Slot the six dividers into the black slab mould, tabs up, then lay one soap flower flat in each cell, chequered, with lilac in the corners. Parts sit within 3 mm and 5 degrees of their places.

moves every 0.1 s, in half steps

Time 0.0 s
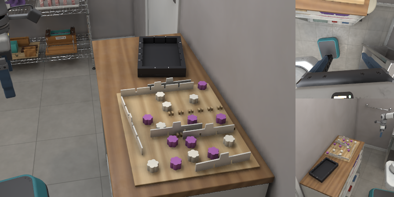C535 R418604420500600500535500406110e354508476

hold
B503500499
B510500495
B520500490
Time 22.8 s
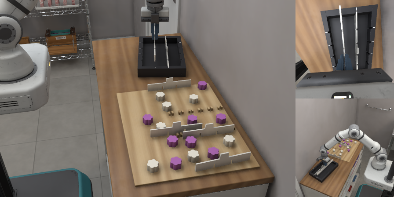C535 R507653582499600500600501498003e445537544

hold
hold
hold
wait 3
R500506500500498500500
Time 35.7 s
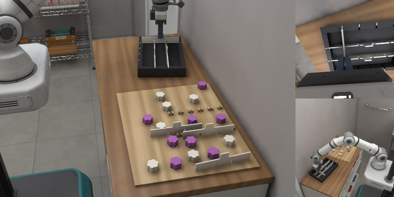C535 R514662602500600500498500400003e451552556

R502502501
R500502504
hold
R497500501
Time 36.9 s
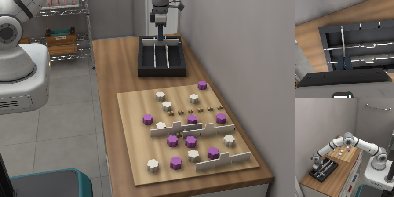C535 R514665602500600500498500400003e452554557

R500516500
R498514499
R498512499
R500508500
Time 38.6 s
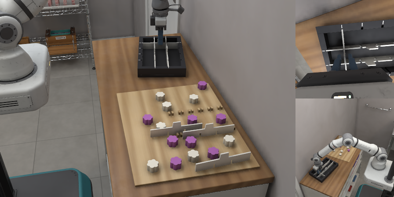C535 R514667603500600500498500400022e452555557

R500456484
R500448459500498500500
R504452429500496500500
R506468404
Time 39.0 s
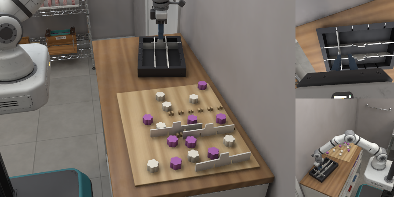C535 R514658595501600500500500400022e450547551

R506486391499496502500
R507496387
R506500384500496500500
R506500384500496500500
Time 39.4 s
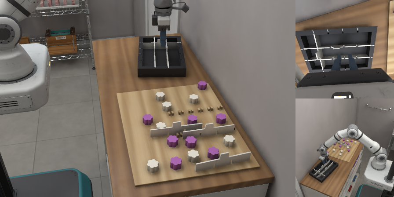C535 R516656572500600500502500400022e450539539

R506500384498494499500
R507498387
R507500387500496500500
R507498387500496500500
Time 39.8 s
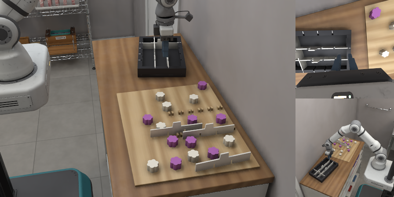C535 R516656551501600500505500400022e451534527

R506500384499496502500
R507498387499496502500
R507500387500496500500
R505500386498496499500
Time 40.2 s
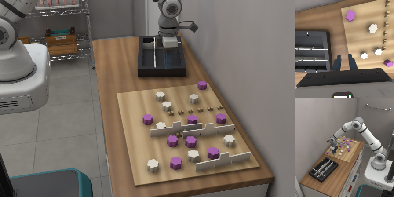C535 R518656524500600501509501400022e452532515

R505500386498496499500
R507498387500494500500
R508500385
R508500385497496501500
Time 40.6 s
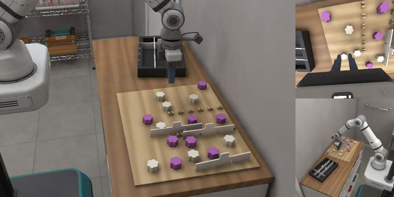C535 R519656500500600501512501401022e452532502

R507500387497496501500
R507500387500496500500
R505502386500496500500
R505504386498496499500
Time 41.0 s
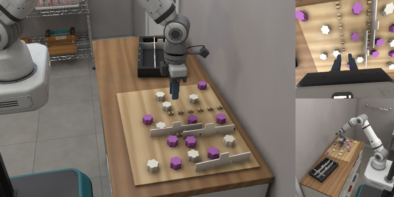C535 R520656477500600501515501401022e453534490

R506512396498496499500
R506520409
R504524436
R501520466
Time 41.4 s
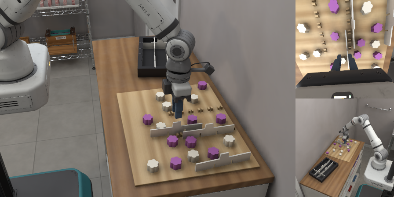C535 R521660458500600501517501401022e455539480

R500512488
hold
R500502500
hold
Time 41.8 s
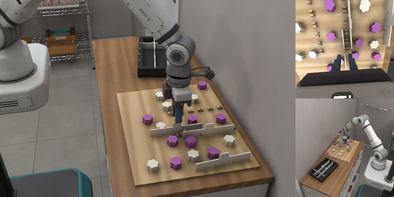C535 R521662456500600500517500401022e456540479

hold
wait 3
R500502500
R500508500500498500500
R500520500
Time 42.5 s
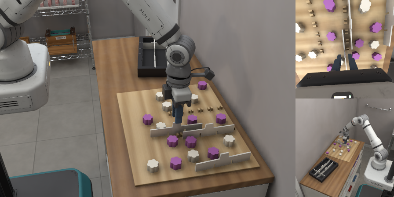C535 R521662456500600500517500401022e456541479

R500530500
R500534500
R500530500
R500518500
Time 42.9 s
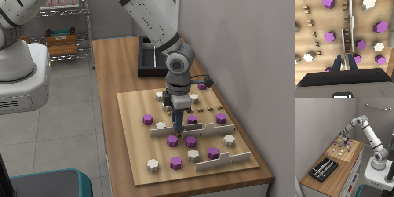C535 R521668456500600500518500402022e459544478

R500510500
hold
R500502500
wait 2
R500500500500500500478
hold
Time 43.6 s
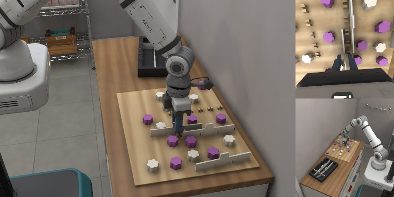C535 R521670456500600500518500402022e459545478

hold
hold
hold
hold
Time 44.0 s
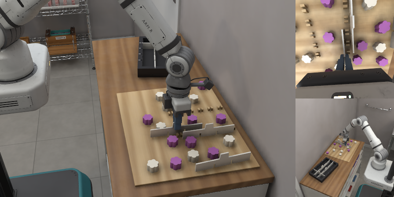C535 R521670456500600500518500402004e459545478

R498498499
R498494499
R500484500
R500470500
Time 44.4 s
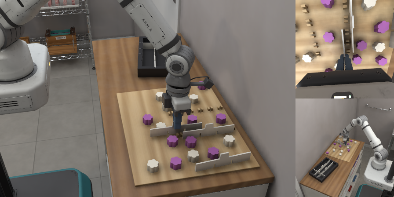C535 R521669456500600500518500402003e459544478

R500454500
R500438500
R498430515
R498430540500502500500
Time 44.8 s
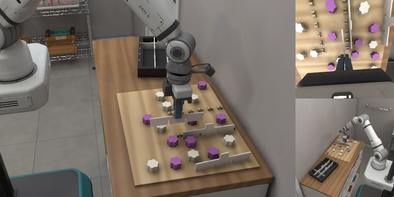C535 R521657457500600500518500402003e454538480

R495446570500504500500
R492468595499504502500
R492486608502504501500
R493496613502504501500
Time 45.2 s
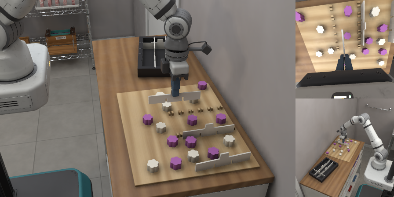C535 R520650475500600500515500401003e450531490

R493498613500504500500
R493500613500506500500
R493500613
R492500612502504501500
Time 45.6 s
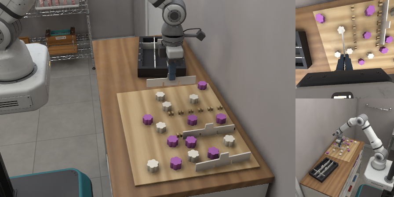C535 R519650498500600499511499401003e449529502

R492500612502504501500
R492498615500506500500
R493498613501506498500
R493498613
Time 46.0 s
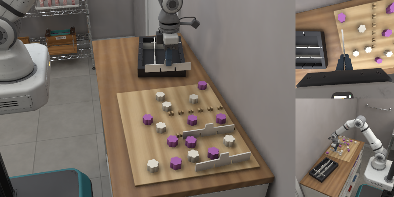C535 R518649522500600499507499400003e448529513

R492500612502504501500
R493500613502506501500
R493500613
R493500613500504500500
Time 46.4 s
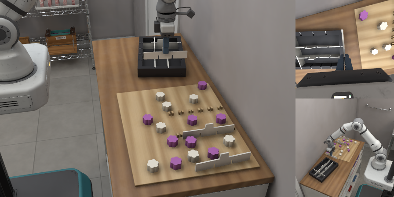C535 R516649546500600500504500400003e448531525

R492500612500504500500
R493500613500506500500
R492502612
R492506612503504499500
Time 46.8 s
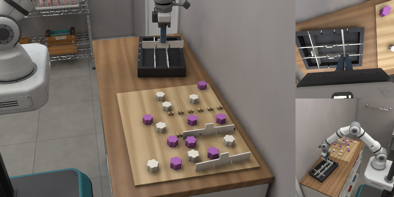C535 R515650569500600499501499400003e448536537

R492514603503504499500
R494522588
R497524563500502500500
R498522531
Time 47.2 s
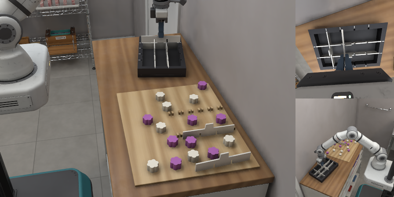C535 R514654588500600500499500400003e449542547

R500514509
hold
hold
R500498500
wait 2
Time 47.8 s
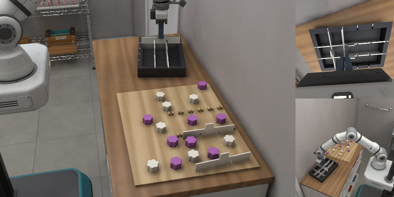C535 R514656589500600500499500400003e449544548

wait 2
R500506500
R500514500
R500520500
R500522500
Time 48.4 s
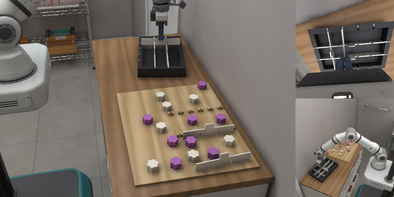C535 R514658589500600500499500400003e450545548

R500522500
R500518500
R501510498
R502504497
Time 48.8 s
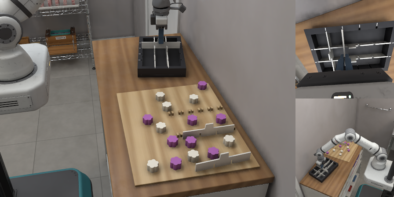C535 R514662589500600500499500400003e451547549

R500502500
R500500504
R498500503
R497500501
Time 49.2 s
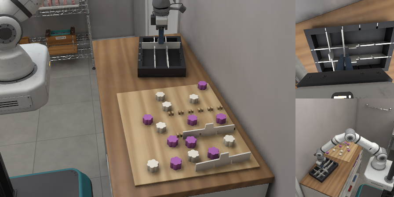C535 R514662589500600499499499400003e452547549

R497502498
R498502496
hold
R502502501
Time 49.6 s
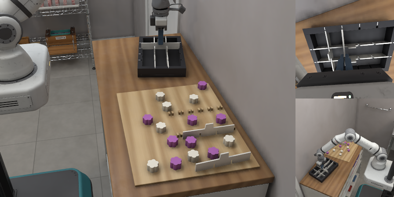C535 R514662589500600500499500400003e451547549

R502508501
R502514501
R500518500
R500518500
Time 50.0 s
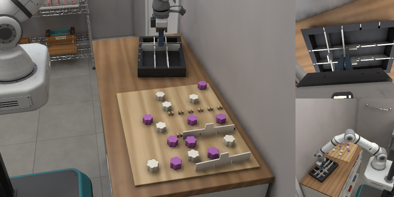C535 R514665589500600500499500400003e452549550

R498518499
R500514500
R500512500
R500508500
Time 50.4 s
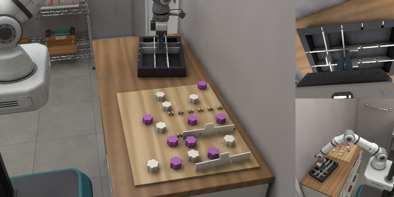C535 R514668589500600500499500400003e453550550

hold
hold
R500500500500500500519
hold
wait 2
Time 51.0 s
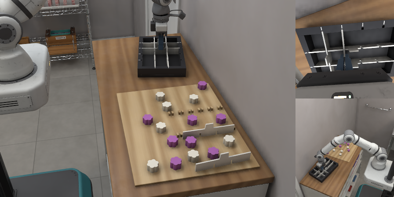C535 R514669589500600500499500400003e454551551

hold
hold
hold
hold
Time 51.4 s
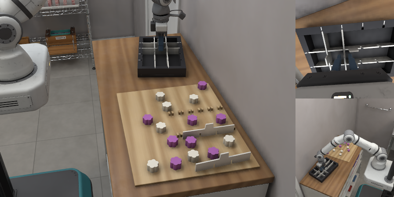C535 R514669589500600500499500400022e454551551

R500498500
R500494500
R498490499
R498476499
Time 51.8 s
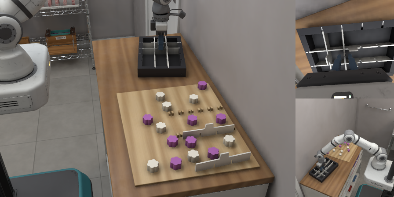C535 R514668589500600500499500400022e453550550

R500462496
R507450476500498500500
R512448450
R519462421500496500500
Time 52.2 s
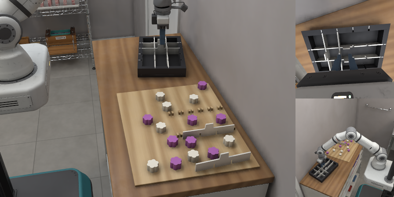C535 R516658582500600500500500400022e451544546

R522478404500496500500
R525492395500496500500
R526498393500496500500
R526500393500494500500
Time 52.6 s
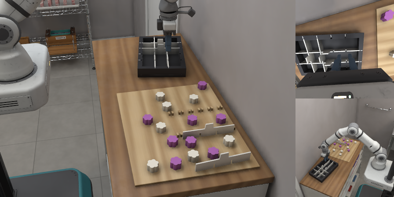C535 R521656560500600500503500400022e453539535

R525500395
R526500393500496500500
R526500393500496500500
R526500393497494501500
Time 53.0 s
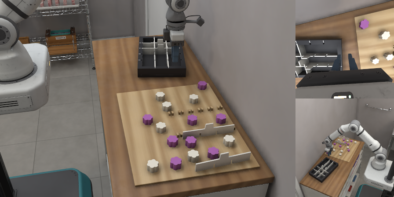C535 R525656541500600501506501400022e456538523

R526498393497494501500
R525498395498496499500
R526500393500496500500
R526500393500496500500
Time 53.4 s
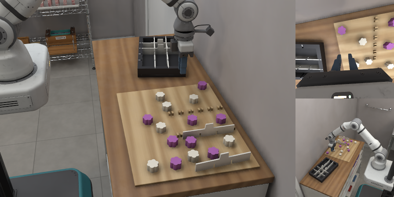C535 R531656516499600500510500401022e458539512

R526500393500496500500
R525500395498496499500
R525500395498494499500
R526500393500494500500
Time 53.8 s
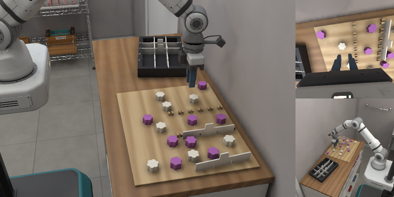C535 R536656494500600500514500401022e461542501

R526500393500496500500
R526500393498496499500
R525500395498496499500
R525504395500496500500
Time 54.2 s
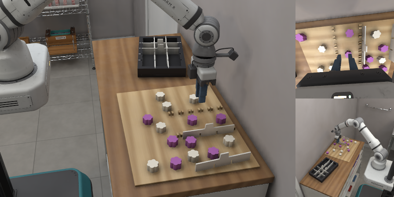C535 R541656472500600500517500401022e464547489

R526510397500496500500
R522518412498496499500
R517522429
R510520458
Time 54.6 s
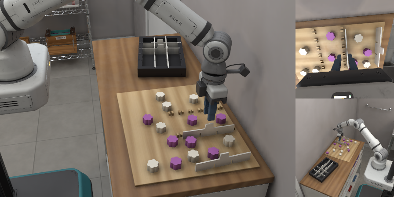C535 R545660455500600500519500402022e467556480

R504516481500500500500
R501508498
hold
R500500500
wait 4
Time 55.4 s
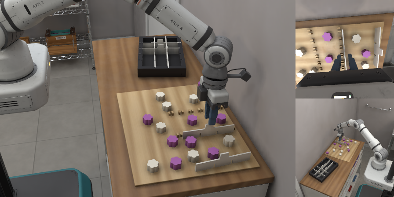C535 R546662454500600500519500402022e468558478

R500508500
R500518500
R500532500
R500536500
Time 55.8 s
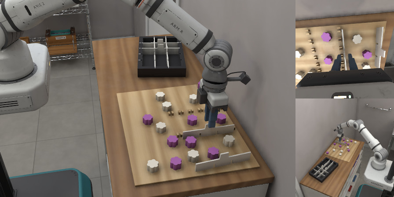C535 R546665454500600500519500402022e469560478

R500532500
R499522502
hold
R500502500
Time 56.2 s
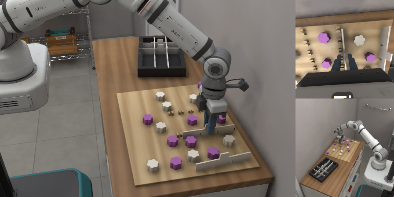C535 R546671454500600500519500402022e470563478

hold
hold
R500500500500500500478
hold
hold
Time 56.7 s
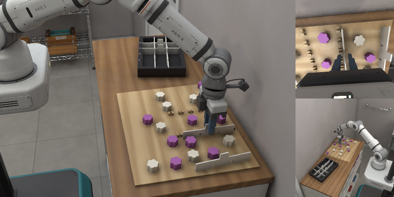C535 R546671454500600500519500402022e470563478

hold
hold
hold
R498498499
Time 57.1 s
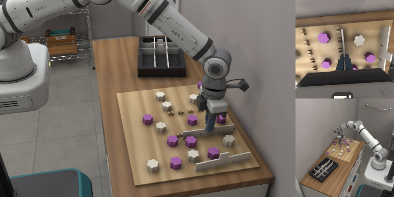C535 R546671454500600500519500402003e470563478

R498496499
R500490500
R500476500
R500462500
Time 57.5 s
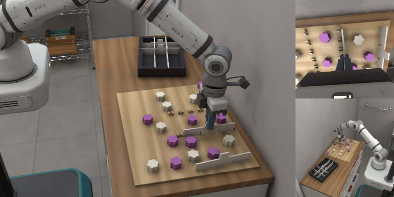C535 R546668454500600500519500402003e470562478

R499444502
R497434505
R493430524500502500500
R487436548500504500500
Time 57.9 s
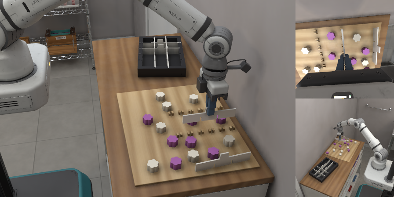C535 R545654457500600500518500402003e466554480

R480456576500504500500
R474476595500504500500
R471492603500504500500
R470496605500506500500
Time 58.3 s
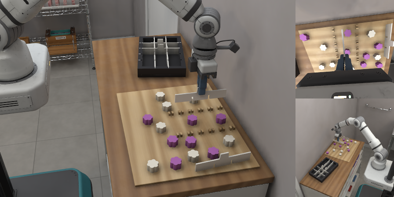C535 R541650473501600500515499401003e461544489

R469500604502506501500
R470500605502504501500
R470500605502504501500
R470500605500506500500
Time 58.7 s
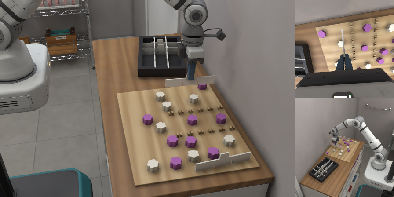C535 R534650498500600500511500401003e458538500

R470498605500506500500
R470498605502504501500
R471498603502504501500
R471500603500506500500
